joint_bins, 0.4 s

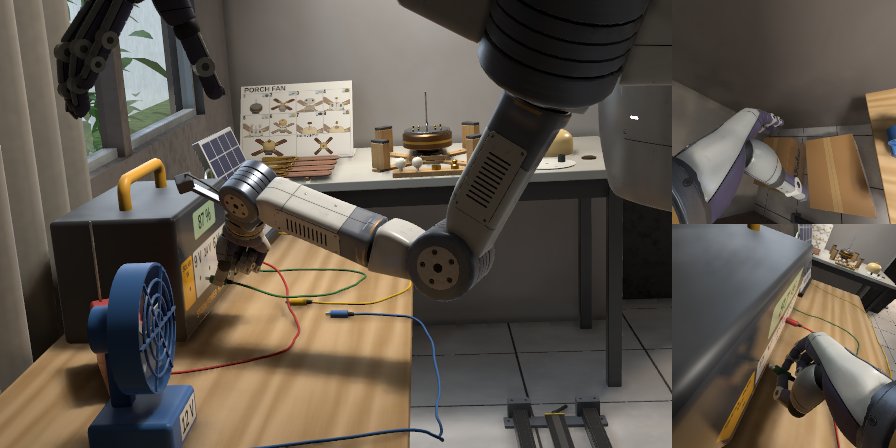R joints 15 21 51 82 -27 -76 76, 356 -751 62, 31 -21 -93, -55 -83 0, 1, tips 18 35 106, 19 57 108, 7 45 63, -10 44 55, -22 42 50. L joints 93 -9 -60 66 44 -103 60, 610 -122 437, 0 0 -100, -100 0 0, 96, tips 15 12 123, 21 -106 124, 4 -106 125, -13 -107 122, -28 -104 102. Torso joints 755. Base. Camera 815 651 502, -42 -88 -23, -89 45 -7

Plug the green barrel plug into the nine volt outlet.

132 131 126 120 126 130 130 0 128 128 128 128 128 128 128 128 128 128 128 128 128 128 128 128 128 128 127 128 128 128 255 128 128 128 128 128 128 128 128 128 128 128 128 128 128 128 128 128 128 128
